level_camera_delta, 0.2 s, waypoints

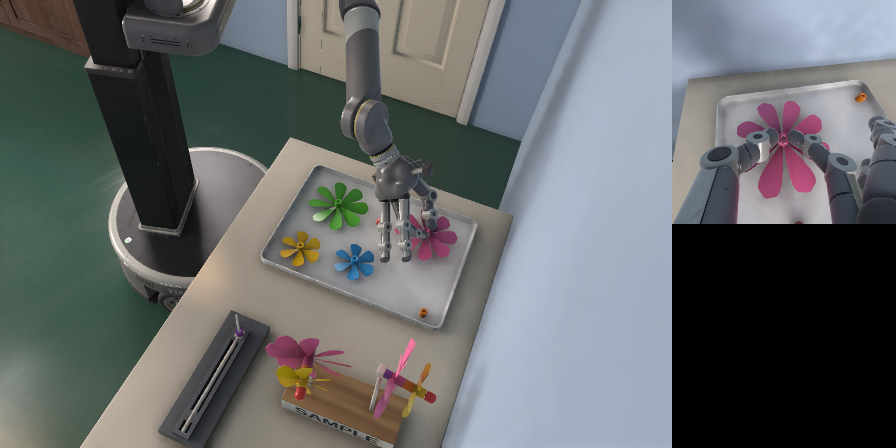R 253 1066 790, 54 71 -46, -61 -4 -79, 11, tips 0 -19 176, 30 112 166, 0 15 179, -30 118 163. Camera 1120, 4 80 59, 100 -5 0

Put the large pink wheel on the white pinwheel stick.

R479473486500503500489t500504499i500498501m500494498r500499500
